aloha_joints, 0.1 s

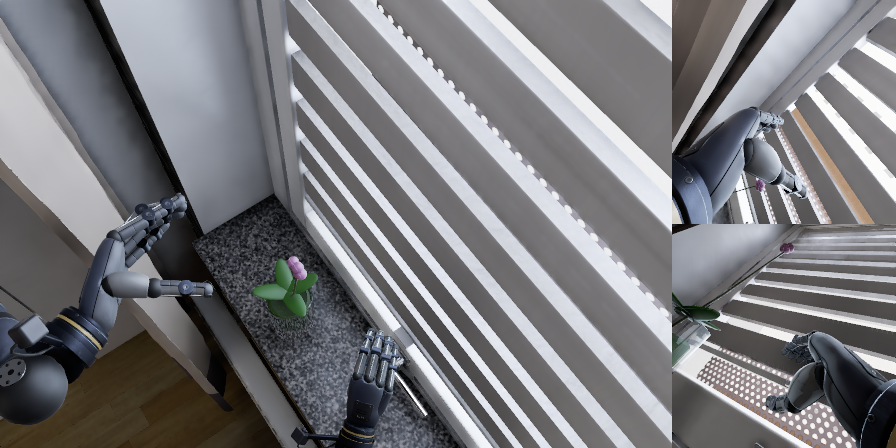R joints -20 -1 22 100 -13 36 22, 466 -361 185, 97 -16 -21, 20 -4 98, 70, tips 15 5 124, 21 89 125, 4 90 125, -12 90 122, -27 90 109. L joints 106 7 -58 119 37 -99 156, 422 -131 708, 45 -88 -15, -89 -45 0, 96, tips 15 12 123, 21 -106 124, 4 -106 125, -13 -107 122, -28 -104 102. Torso joints 603. Camera 133 -340 1427, 42 5 -91, 11 -99 -1
[1.853, 0.118, -1.012, 2.085, 0.640, -1.731, 2.726, 1.00, 0.015, 0.012, 0.123, 0.021, -0.106, 0.124, 0.004, -0.106, 0.125, -0.013, -0.107, 0.122, -0.028, -0.104, 0.102, -0.352, -0.024, 0.383, 1.750, -0.233, 0.630, 0.378, 0.73, 0.015, 0.005, 0.124, 0.021, 0.089, 0.125, 0.004, 0.090, 0.125, -0.012, 0.090, 0.122, -0.027, 0.090, 0.109, 0.603]

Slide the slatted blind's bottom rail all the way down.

[1.852, 0.118, -1.013, 2.086, 0.639, -1.731, 2.727, 1.00, 0.015, 0.012, 0.123, 0.021, -0.106, 0.124, 0.004, -0.106, 0.125, -0.013, -0.107, 0.122, -0.028, -0.104, 0.102, -0.448, -0.021, 0.331, 1.852, -0.134, 0.611, 0.286, 0.73, 0.015, 0.005, 0.124, 0.021, 0.089, 0.125, 0.004, 0.090, 0.125, -0.012, 0.091, 0.122, -0.027, 0.092, 0.109, 0.603]
